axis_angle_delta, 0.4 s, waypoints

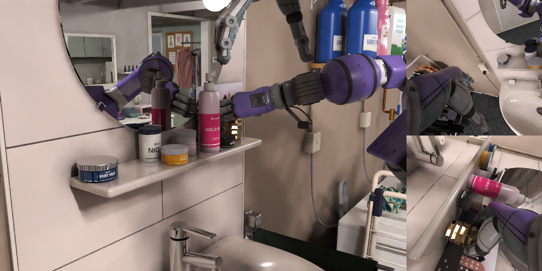R 369 -535 1274, 33 -88 -35, 94 35 0, 40, tips 14 11 125, 21 65 126, 4 65 125, -13 63 122. L 418 -41 1437, 0 0 -100, -100 0 0, 96, tips 15 12 123, 21 -106 124, 4 -106 125, -13 -107 122. Camera 574 512 1436, -12 -97 -20, -99 13 -1

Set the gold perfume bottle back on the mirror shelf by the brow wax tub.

right position: 0.0 0.0 0.0; gripper: 4.7; thumb: 0.0 -0.4 0.0; index: 0.0 0.5 0.0; middle: 0.0 0.4 0.0; ring: 0.0 0.3 0.0
left position: 0.0 0.0 0.0
